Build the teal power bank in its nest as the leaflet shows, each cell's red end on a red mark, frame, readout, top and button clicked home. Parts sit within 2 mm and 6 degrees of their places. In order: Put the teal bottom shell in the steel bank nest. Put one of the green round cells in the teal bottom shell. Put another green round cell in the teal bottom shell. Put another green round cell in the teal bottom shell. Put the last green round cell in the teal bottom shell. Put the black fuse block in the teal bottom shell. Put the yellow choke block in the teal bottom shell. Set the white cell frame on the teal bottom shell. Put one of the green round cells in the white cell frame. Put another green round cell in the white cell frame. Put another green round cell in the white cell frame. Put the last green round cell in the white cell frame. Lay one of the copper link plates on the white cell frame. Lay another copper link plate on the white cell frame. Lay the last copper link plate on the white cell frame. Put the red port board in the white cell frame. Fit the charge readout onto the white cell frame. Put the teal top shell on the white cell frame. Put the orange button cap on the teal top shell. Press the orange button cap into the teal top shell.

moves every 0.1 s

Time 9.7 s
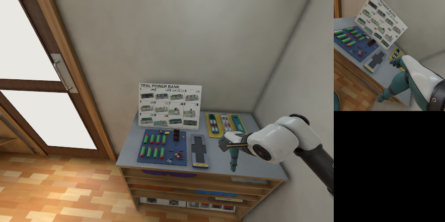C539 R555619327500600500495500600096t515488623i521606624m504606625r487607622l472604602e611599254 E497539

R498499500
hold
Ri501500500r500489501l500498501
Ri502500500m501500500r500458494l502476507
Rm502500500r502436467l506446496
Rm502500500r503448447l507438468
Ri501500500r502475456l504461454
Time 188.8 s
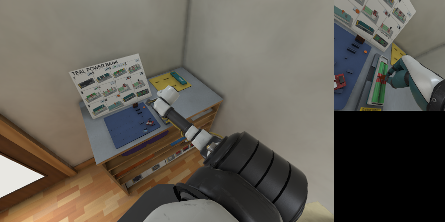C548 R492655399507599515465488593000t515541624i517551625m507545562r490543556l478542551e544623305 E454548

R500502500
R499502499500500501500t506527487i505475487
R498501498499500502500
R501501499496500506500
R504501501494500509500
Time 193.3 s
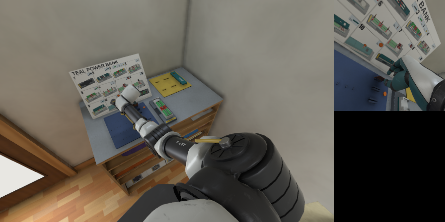C548 R445661411511597521457485589006t515532624i515562625m506544574r490540566l479539560e492613311 E454548

R500503499500499500500
R501507499
R501509499500499500500
R501508499
R501507499
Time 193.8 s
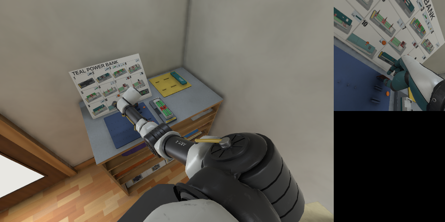C548 R445665411511597521456486588006t515532624i515562625m506544574r490540566l479539560e492613312 E454548

R500505499
R500502499
hold
hold
Rt500505500i500495500
hold
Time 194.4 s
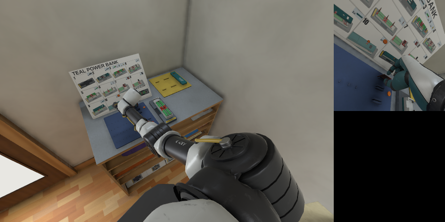C548 R445666411511597521456486588003t515534625i516560626m506544574r490540566l479539560e492612312 E454548

Rt500505500i501495500
Rt500505500i501494500
Rt500505500
Rt500505500i501494500
Rt501505498i501494498
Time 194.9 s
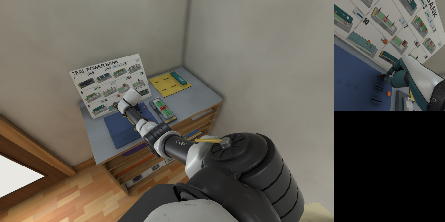C548 R445666411511597521456486588000t515540625i516554626m506544574r490540566l479539560e492612312 E454548

Rt502515494i503483493m500500498r500500498l500501498
Rt503525488i504475487m500500497r500500497l501500497
Rt503529486i504475486m500500497l501501497
Rt504532486i504474486m500500497r500500497l501501497
R500496498i505472485m500500497r500500497
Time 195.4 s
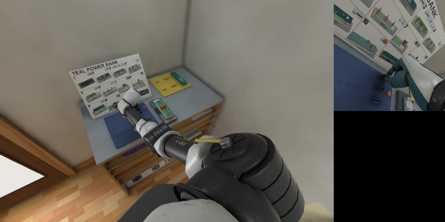C548 R445666411511597521456486588000t514542624i517552626m506544570r490540562l479540556e492612312 E454548

R500494498t504529487m500500497l500500498
R500491498i506469484m500500497r500500497l500500498
R500489499
R501487499m500500497r500501497l500501498
R501487499
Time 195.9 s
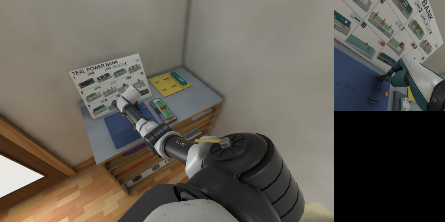C548 R445662411511597521456485588000t514543624i517552626m506544566r490541558l479541553e493613312 E454548

R500491498t506528486i506470484m500500497l500501498
Rm500501498r499501499
hold
hold
R503487497m500501499r500501499
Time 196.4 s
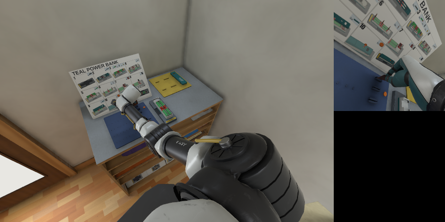C548 R445661411511597521456486588000t514543624i517552626m506545563r490542557l478541551e493613312 E454548

R509476495
R523471489
R537476482
R550484475501501500500
R558492472
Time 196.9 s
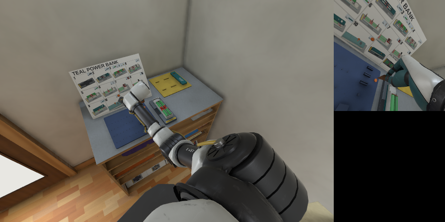C548 R461651404511597523456484589000t514543624i517552626m506546563r490542556l478541551e506622307 E454548

R562497470500502500500
R561498470
R560499471
R558499472500501500500t507529486r500501500
R551499475500502500500
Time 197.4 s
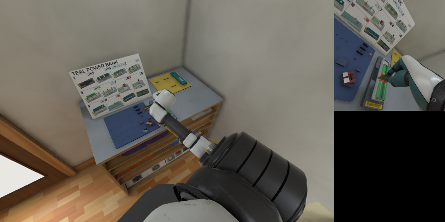C548 R490651390511597523458483589000t514543624i517552626m506546563r490543556l478541551e543627300 E454548

R543500479
R529503485
R518507490
R508506495
hold
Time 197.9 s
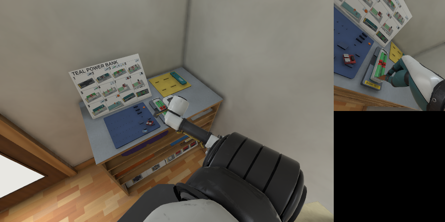C548 R501653385511597523459484590000t514543624i517552626m506546563r490543556l478541551e564619297 E454548

hold
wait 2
Rt508529486i506471485
R499500500
hold
hold
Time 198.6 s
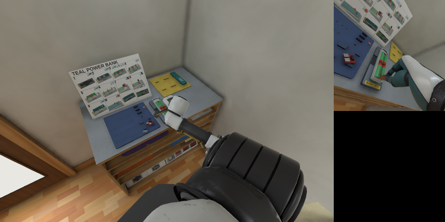C548 R502653385511597522459484590000t514543624i517552626m506546563r490543556l478541551e564619297 E454548

hold
R497501498504505497500
R495503495507510495500
R494504494506510495500
R496502497
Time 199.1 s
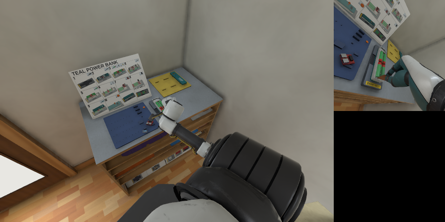C548 R501655384518595527467480592000t514543624i517552626m506546563r490543556l478541551e555626292 E454548

R498502500501502499500
R500503501
R500503501
R500502501
R498502500
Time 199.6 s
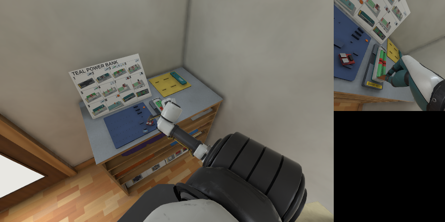C548 R501656385519594527468480593000t514543624i517552626m506546563r490543556l478541551e553627291 E454548

R498501498499500502500t509529486
R500501499496500506500
R503501501494500509500
R503501502495500507500
R501499500498500504500
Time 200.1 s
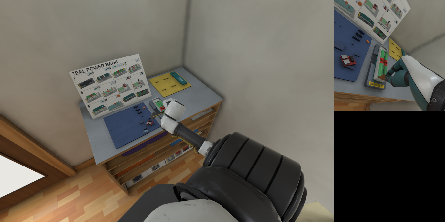C548 R501658385511597522470482594000t514543624i517552626m506546563r490543556l478541551e558624294 E454548

R499498499
hold
hold
R500502500500499500500
R500505501499497501500
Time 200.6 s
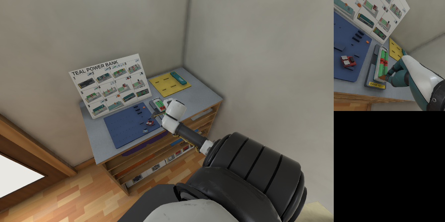C548 R501658385509597521470482594000t514543624i517552626m506546563r490543556l478541551e559623294 E454548

R500507501499496501500
R500506500499497501500
R500503500499498500500
R499500500
hold
